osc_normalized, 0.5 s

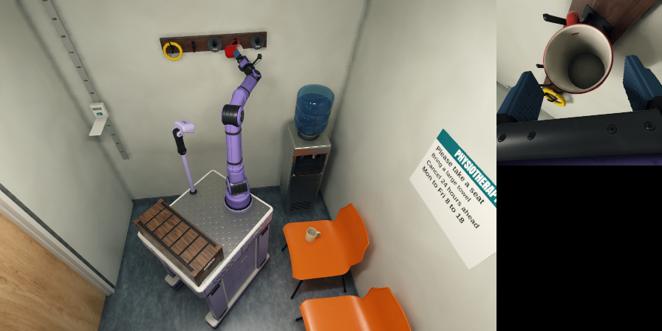R 751 317 1666, 34 87 35, 73 -1 -68, 94. Camera -532 -802 2479, 52 43 -74, 63 -78 -2

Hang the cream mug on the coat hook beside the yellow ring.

[0.085, -0.600, -0.543, -0.115, -0.006, -0.133, -1.00]
